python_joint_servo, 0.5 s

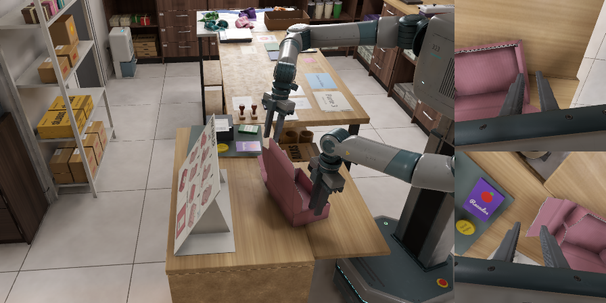R joints 79 43 -86 102 74 -79 43, 652 -217 138, 19 8 -98, -29 96 2, 40. L joints 76 30 -90 93 72 -81 65, 653 135 78, 11 -1 -99, -1 100 -1, 24. Torso joints 818. Base. Camera 1201 866 938, -26 -77 -58, -94 33 -1
right.servo_j([1.371, 0.747, -1.498, 1.776, 1.291, -1.375, 0.743])
right.gripper.move(0.040)
left.servo_j([1.324, 0.521, -1.564, 1.623, 1.255, -1.406, 1.132])
left.gripper.move(0.024)
torso.move(0.818)
base.move(0.000, 0.000, 0.000)

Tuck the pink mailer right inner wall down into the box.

right.servo_j([1.361, 0.735, -1.491, 1.748, 1.259, -1.448, 1.020])
right.gripper.move(0.036)
left.servo_j([1.310, 0.513, -1.578, 1.610, 1.239, -1.399, 1.134])
torso.move(0.817)
